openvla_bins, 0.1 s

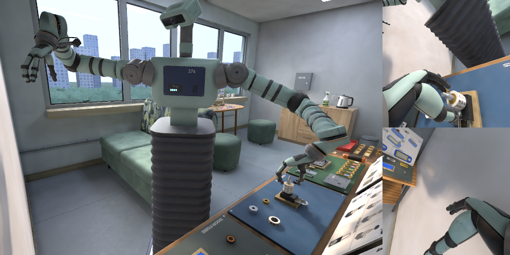R -471 -155 626, -3 97 25, -3 25 -97, 81, tips 13 -10 103, 18 89 104, 3 90 105. L 349 190 693, -3 97 25, 98 8 -18, 44, tips 12 -11 104, 20 -67 105, 6 -68 105. Base. Camera 421, 4 -97 -25

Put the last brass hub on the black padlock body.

128 128 128 128 128 128 255 128 128 128 128 128 128 128 128 128 128 122 126 129 108 123 140 128 128 128 128 128 128 128 128 128 128 128 128
